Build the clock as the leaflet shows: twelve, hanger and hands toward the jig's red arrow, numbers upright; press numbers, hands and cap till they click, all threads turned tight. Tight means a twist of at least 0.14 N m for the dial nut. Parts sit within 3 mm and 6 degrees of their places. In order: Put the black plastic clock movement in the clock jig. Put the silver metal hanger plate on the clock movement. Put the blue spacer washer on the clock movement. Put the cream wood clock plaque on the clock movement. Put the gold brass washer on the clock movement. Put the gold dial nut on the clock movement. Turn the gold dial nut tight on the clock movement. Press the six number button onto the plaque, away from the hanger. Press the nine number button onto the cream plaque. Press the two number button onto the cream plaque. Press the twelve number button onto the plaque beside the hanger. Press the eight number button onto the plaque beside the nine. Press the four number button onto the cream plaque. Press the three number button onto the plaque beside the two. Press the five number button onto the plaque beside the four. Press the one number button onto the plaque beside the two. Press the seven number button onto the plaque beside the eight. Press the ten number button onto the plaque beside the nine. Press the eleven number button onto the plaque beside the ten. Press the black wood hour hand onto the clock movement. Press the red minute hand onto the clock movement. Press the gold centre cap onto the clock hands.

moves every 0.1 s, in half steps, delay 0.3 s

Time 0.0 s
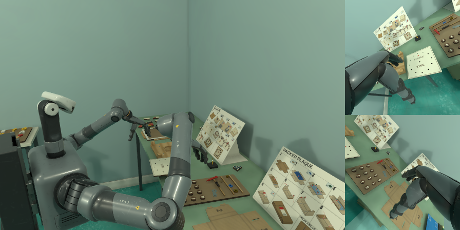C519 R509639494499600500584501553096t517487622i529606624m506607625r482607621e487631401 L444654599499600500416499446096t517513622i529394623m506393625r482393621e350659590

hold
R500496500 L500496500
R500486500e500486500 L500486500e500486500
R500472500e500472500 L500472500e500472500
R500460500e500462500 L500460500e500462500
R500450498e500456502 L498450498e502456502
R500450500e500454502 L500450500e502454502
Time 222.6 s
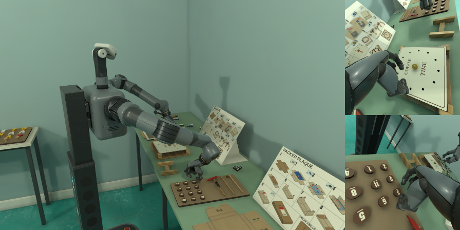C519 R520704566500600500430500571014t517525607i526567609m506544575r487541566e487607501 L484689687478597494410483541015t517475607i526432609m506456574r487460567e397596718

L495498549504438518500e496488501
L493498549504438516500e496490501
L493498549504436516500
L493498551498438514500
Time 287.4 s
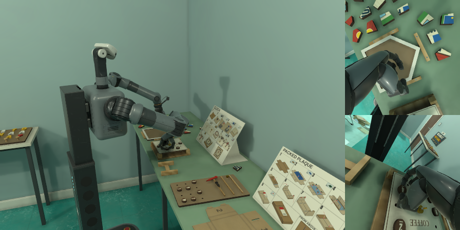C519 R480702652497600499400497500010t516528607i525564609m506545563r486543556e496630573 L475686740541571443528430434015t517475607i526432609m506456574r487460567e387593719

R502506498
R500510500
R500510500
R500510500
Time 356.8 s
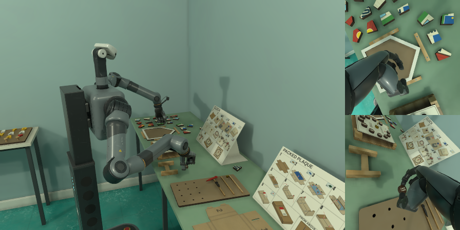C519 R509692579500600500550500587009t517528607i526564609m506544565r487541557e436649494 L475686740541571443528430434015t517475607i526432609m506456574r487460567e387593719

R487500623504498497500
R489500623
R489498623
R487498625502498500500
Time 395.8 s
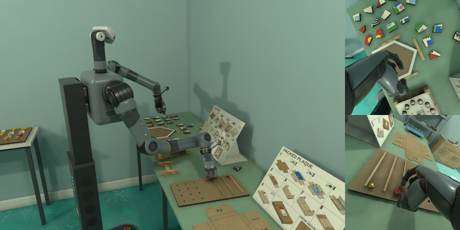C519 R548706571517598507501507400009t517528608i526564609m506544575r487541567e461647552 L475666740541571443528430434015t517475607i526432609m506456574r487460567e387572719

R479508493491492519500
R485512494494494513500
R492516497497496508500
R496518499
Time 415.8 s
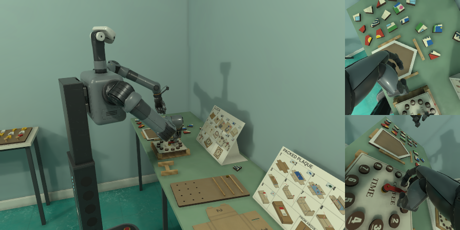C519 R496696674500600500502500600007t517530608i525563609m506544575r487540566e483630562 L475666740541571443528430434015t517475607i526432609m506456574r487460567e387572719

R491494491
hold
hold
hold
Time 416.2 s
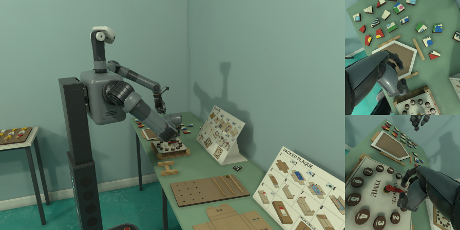C519 R493693672500600500502500600007t517530608i525563609m506544575r487540567e483631559 L475666740541571443528430434015t517475607i526432609m506456574r487460567e387572719

hold
R482500500t501502500i500497500e500500498
R464502503t501501499i500498499
R464504499t501503499i500496498m500500499r500500499
R473506498t500504500i500497500m500500501r500500501
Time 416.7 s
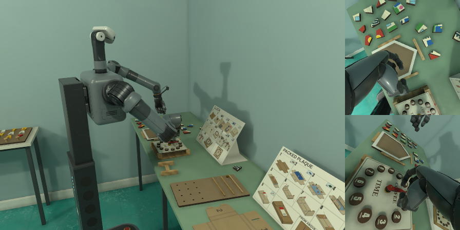C519 R493693671500600500503500600007t517530608i525563609m506544575r487540567e484631559 L475666740541571443528430434015t517475607i526432609m506456574r487460567e387572719

R485512496t500501500i500499500m500501500r500501500
R494514499i500499501m500500501r500500501
R500514500
R502510500t500502499i500497499m500500499r500500499
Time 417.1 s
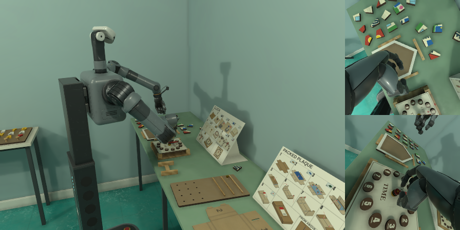C519 R486694671500600500502500600002t518533607i525559608m506544575r487540567e481633558 L475666740541571443528430434015t517475607i526432609m506456574r487460567e387572719

R500506500t499500500i500499500m500500499r500500499
Rt500503500i500498499
Rt500501501i500501501m500500501r500500501
hold
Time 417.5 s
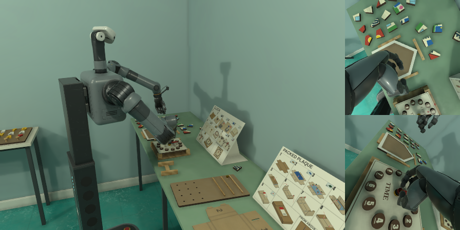C519 R486697671500600500502500600001t518533607i525558608m506544575r487540566e481634559 L475666740541571443528430434015t517475607i526432609m506456574r487460567e387572719

hold
R500502500
R500504500
R500506498
R500506498
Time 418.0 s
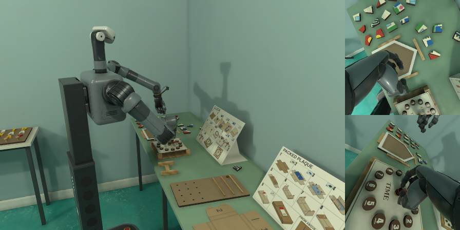C519 R486697671500600500502500600000t517534608i525558609m506544575r487540567e481634559 L475666740541571443528430434015t517475607i526432609m506456574r487460567e387572719

R500510498
R500514500
R500518498
R500522498
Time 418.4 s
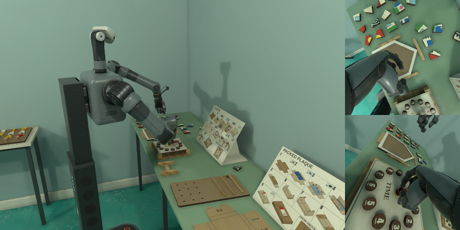C519 R486697671500600501502499600000t517534607i525558609m506544575r487540567e480634559 L475666740541571443528430434015t517475607i526432609m506456574r487460567e387572719

Rt500500502
Rt500499502i500501501
Rt500502501i500499500m500500499r500500499
Rt501504500i500496499m500500497r500500497
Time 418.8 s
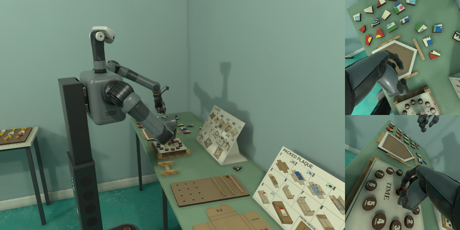C519 R486698671500600501502499600000t517534606i525558608m506544575r487540567e480634559 L475665740541571443528430434015t517475607i526432609m506456574r487460567e387572719

Rt501505499i500495498
R500508498m500500497r500500497
R500498498m500500497r500500497
R500490500i500499501m500500497r500500497
R502482502t500501501i500500501m500500497r500500497
R510478503t499498502i500503502m500500497r500500497
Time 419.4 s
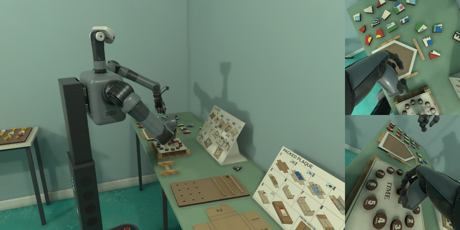C519 R485698671500600500502500600000t518537605i525554606m506544571r487540563e480634559 L475666740541571443528430434015t517475607i526432609m506456574r487460567e387572719

R521478503t499497502i500505502m500500505r500500506
R533484502r500500506
R532490500
Rt500499500m500500502r500500502
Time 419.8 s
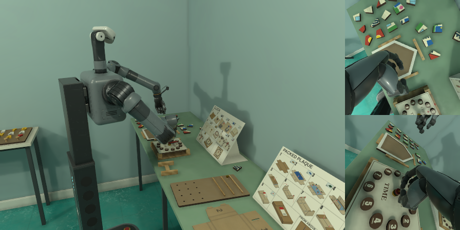C519 R488694672500600500502500600000t517536607i525556608m506544569r487540561e482632559 L475665740541571443528430434015t517475607i526432609m506456574r487460567e387572719

Rm500500501
hold
R501496496t500496500i500504500
R509484489500502500500t500492500i501508500
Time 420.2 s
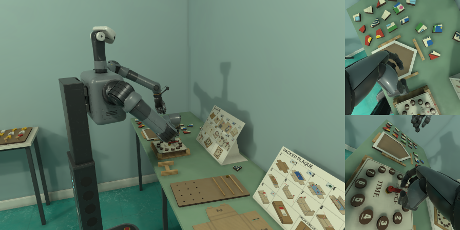C519 R492693671500600500502500600000t517534608i525558609m506544574r487540567e484631559 L475666740541571443528430434015t517475607i526432609m506456574r487460567e387572719

R523478475500504500500
R545486447500506500500
R564496422500510500500
R574500409500512500500
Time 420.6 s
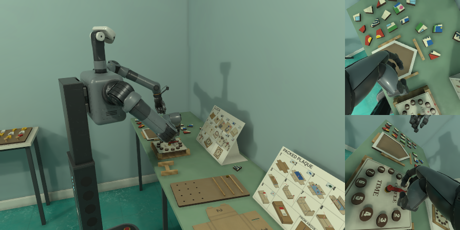C519 R494690669500600500504500600009t517528607i526565609m506544575r487540567e485630556 L475666740541571443528430434015t517475607i526432609m506456574r487460567e387572719

R578500406500512500500
R578500406500512500500
R578500406500512500500
R578500406498512500500
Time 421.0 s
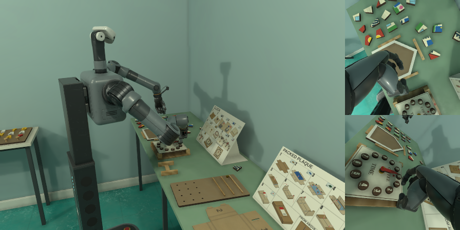C519 R509689650500600500512499599012t517527607i526566609m506544575r487540567e487627540 L475666740541571443528430434015t517475607i526432609m506456574r487460567e387572719

R578500406498512500500
R578500404500512500500
R580500404500512500500
R578500406500512500500
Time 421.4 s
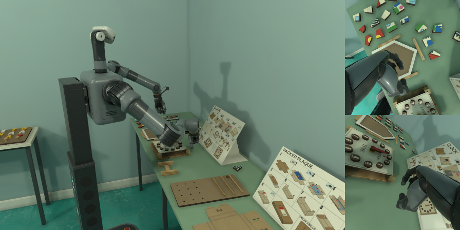C519 R526690630500600500521500598012t517527607i526566609m506544575r487540567e488621526 L475666740541571443528430434015t517475607i526432609m506456574r487460567e387572719

R578500406500512500500
R580500406500512500500e506464473
R580500406498512500500
R578500406498512500500
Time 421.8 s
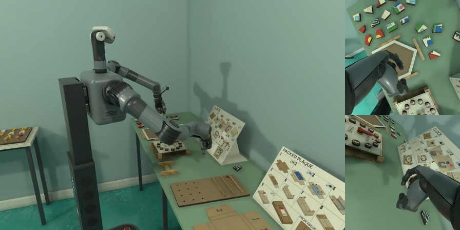C519 R543690609500600501530499595012t517527607i526566609m506544575r487540567e488613517 L475666740541571443528430434015t517475607i526432609m506456574r487460567e387572719

R576506407500512500500
R574520411500512500500
R560540425500512500500
R536560455
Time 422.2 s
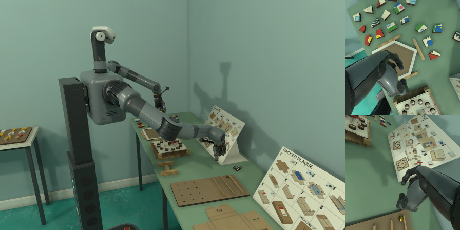C519 R561690589500600501539499592012t517527607i526566609m506544575r487540567e489608513 L475666740541571443528430434015t517475607i526432609m506456574r487460567e387572719

R514568482
R504556497
R500538502
R498518502
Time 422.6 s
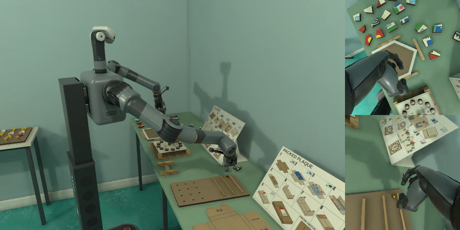C519 R569702578500600501543499590012t517527607i526566609m506544575r487540567e490614520 L475666740541571443528430434015t517475607i526432609m506456574r487460567e387572719

R500504498498500500500
hold
hold
R498514500
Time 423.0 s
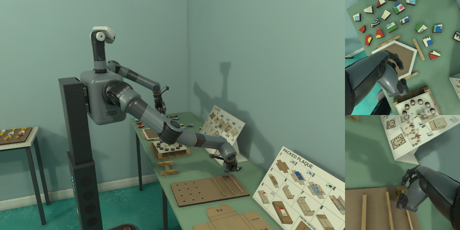C519 R570707578500600500543500590012t517527607i526566609m506544575r487540567e490617524 L475666740541571443528430434015t517475607i526432609m506456574r487460567e387572719

R498526498
R500524500
R500514500
R500508498
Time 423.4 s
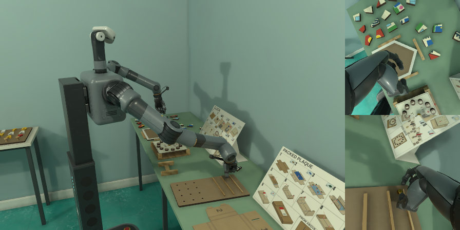C519 R569709578500600500543500590012t517527607i526566609m506544575r487540567e490618525 L475666740541571443528430434015t517475607i526432609m506456574r487460567e387572719

hold
hold
hold
Rt500502501i500498501
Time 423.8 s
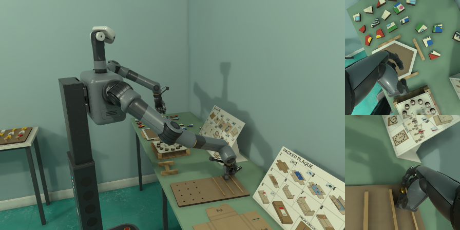C519 R569711578500600500543500590012t517527607i526566609m506544575r487540567e490619527 L475666740541571443528430434015t517475607i526432609m506456574r487460567e387572719

Rt500504500i499496500
hold
Rt500503500i499495500
Ri499496500
Rt500502501i499496501
Ri499496500
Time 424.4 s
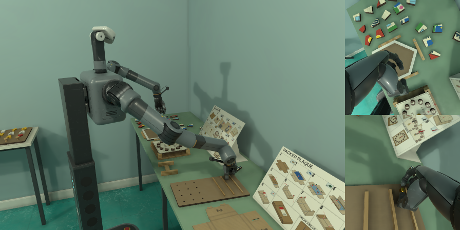C519 R569711578500600500543500590007t517530607i525562608m506544575r487540567e490619527 L475666740541571443528430434015t517475607i526432609m506456574r487460567e387572719

Rt500503500i500495500
R500504500t500500499i500499499r500500499
Rt501502499i500498498m500500497r500500497
hold
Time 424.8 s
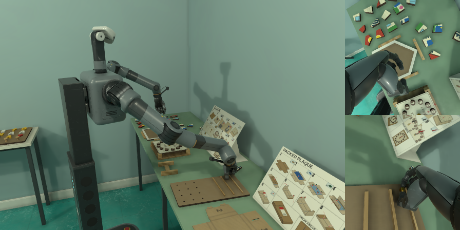C519 R569711578500600500543500590003t517531608i525558609m506544575r487540567e490619527 L475666740541571443528430434015t517475607i526432609m506456574r487460567e387572719

Rt501504499i500496499m500500497r500500497
Rm500500497r500500497
hold
Rm500500497r500500497
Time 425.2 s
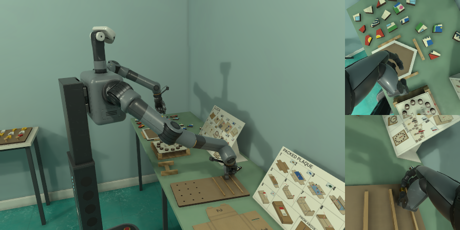C519 R570711578500600500543500590003t517532607i525557608m506544572r487540564e490619527 L475666740541571443528430434015t517475607i526432609m506456574r487460567e387572719

hold
Ri500497499m500500497r500501498
hold
hold
Rm500500498r500501498
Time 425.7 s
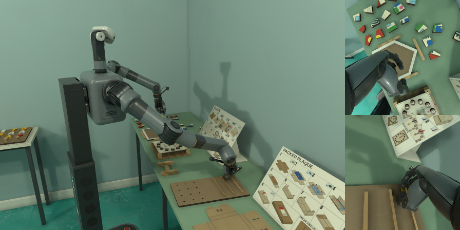C519 R570711578500600500543500590002t517532607i525557609m506544567r487541560e490619527 L475666740541571443528430434015t517475607i526432609m506456574r487460567e387572719

hold
R498498498
R498492500
R500478500
R500462500
R498436500e502464457
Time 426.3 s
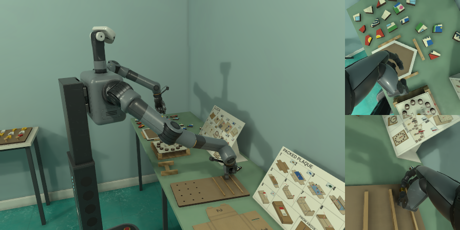C519 R569711578500600500543500590002t517532607i525557609m506544565r487542558e490619526 L475666740541571443528430434015t517475607i526432609m506456574r487460567e387572719

R493416507e503452447
R470420534502490500500e500458456
R442442563500478500500
R428468581500474500500
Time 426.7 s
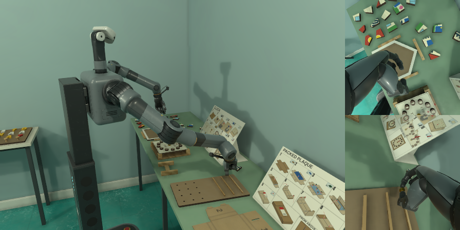C519 R569700578500600500543500590002t517532607i525557609m506544565r487542558e490612517 L475666740541571443528430434015t517475607i526432609m506456574r487460567e387572719

R422490590500472500500
R418500592500470502500
R418500592500470502500
R418500592500470500500e510512529
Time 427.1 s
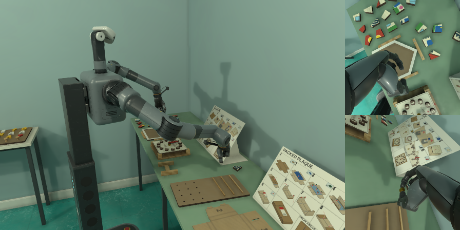C519 R557689592501600500529500596002t517532607i525557609m506544565r487542558e489609514 L475666740541571443528430434015t517475607i526432609m506456574r487460567e387572719

R418500592502470500500
R418500592502472502500
R418500592500472502500
R418498592500470500500
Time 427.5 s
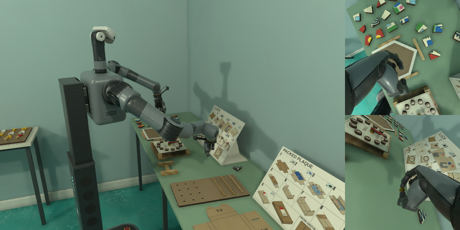C519 R539690612501600500507500600002t517532607i525557609m506544565r487542558e491612520 L475666740541571443528430434015t517475607i526432609m506456574r487460567e387572719

R416500592500470500500
R418500592500472500500
R420500590500472500500
R418500590500470500500
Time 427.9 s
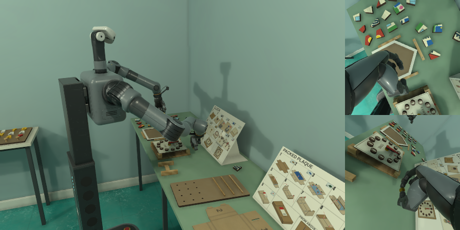C519 R521690632500600500484500599002t517532607i525557609m506544565r487542558e493617532 L475666740541571443528430434015t517475607i526432609m506456574r487460567e387572719

R416500592502470500500e502508585
R418498590502472500500
R423498585500474500500
R435504572500476500500
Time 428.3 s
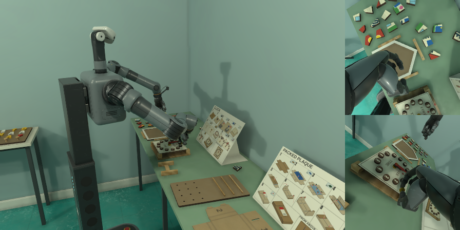C519 R503690652500600500463500593002t517532607i525557609m506544565r487542558e493620549 L475666740541571443528430434015t517475607i526432609m506456574r487460567e387572719

R451510553500482500500
R474518530502490500500
R489524512
R498518500
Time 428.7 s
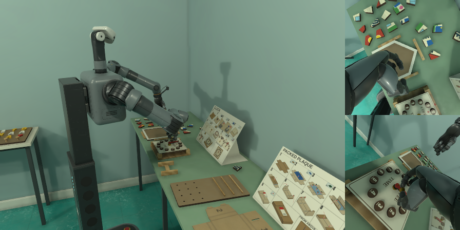C519 R488690669500600500446500584002t517532607i525557609m506544565r487542558e491621566 L475666740541571443528430434015t517475607i526432609m506456574r487460567e387572719

hold
hold
hold
hold
